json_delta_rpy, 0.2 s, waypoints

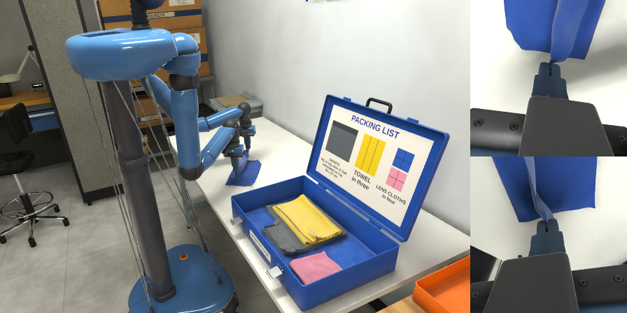R 341 -117 94, 3 -2 -100, 63 -77 4, 2. L 542 48 96, 3 -3 -100, -63 77 -4, 2. Base. Camera -447 -1327 850, 49 76 -43, 82 -57 -7

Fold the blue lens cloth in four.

{"right": {"position": {"x": 0.2, "y": 0.0, "z": -1.3}, "rotation": {"roll": 0.0, "pitch": 0.1, "yaw": 0.0}, "grip": 0.03}, "left": {"position": {"x": -0.8, "y": 0.0, "z": -1.3}, "rotation": {"roll": 0.0, "pitch": 0.1, "yaw": 0.0}, "grip": 0.04}, "base": {"forward": 0.0, "left": 0.1, "turn_left": 0.0}}
